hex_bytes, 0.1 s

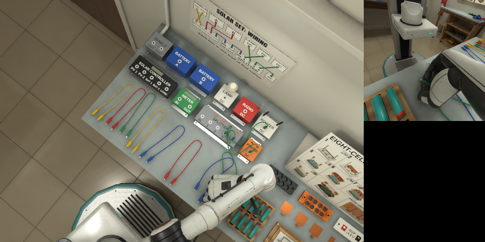R 163 1406 -124, -2 92 -38, -100 0 6, 0, tips 24 50 154, 26 81 157, 9 62 105, -14 57 94, -30 56 85. Base. Camera 1404, 1 99 16, 100 -1 0

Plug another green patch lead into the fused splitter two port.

800800800800800800FFF800800800800800800800800800800800800800800800800800800
